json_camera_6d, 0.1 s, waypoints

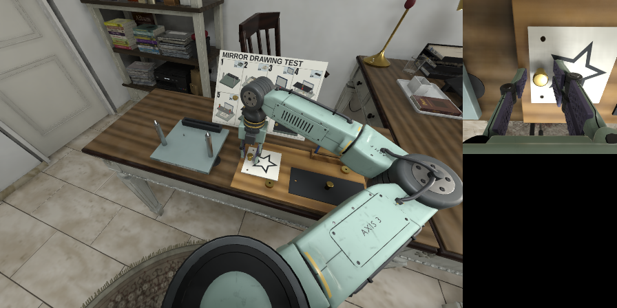R 69 4 637, 0 66 75, 96 22 -19, 39. Base. Camera 519, 0 -66 -75
{"arm": {"position": [0.069, 0.004, 0.637], "rotation": [0.290, -0.721, 0.630, 0.957, 0.217, -0.192], "gripper": 0.039}, "base": [0.000, 0.000, 0.000]}

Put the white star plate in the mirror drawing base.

{"arm": {"position": [0.069, 0.004, 0.637], "rotation": [0.304, -0.719, 0.625, 0.953, 0.229, -0.199], "gripper": 0.000}, "base": [0.000, 0.000, 0.000]}
